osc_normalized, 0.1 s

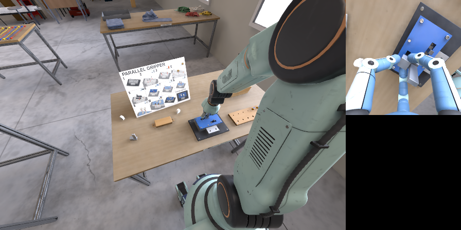R 369 -138 97, 21 -10 -97, -98 1 -21, 18, tips 0 -15 146, 16 9 146, -16 9 146. Base. Camera 42 186 658, 55 -19 -81, -32 -95 0

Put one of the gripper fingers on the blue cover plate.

[-0.003, 0.000, -0.036, 0.000, 0.000, 0.000, 0.96, 0.000, 0.000, 0.000, 0.000, 0.000, 0.000, 0.000, 0.000, 0.000, 0.000, 0.000, 0.000]
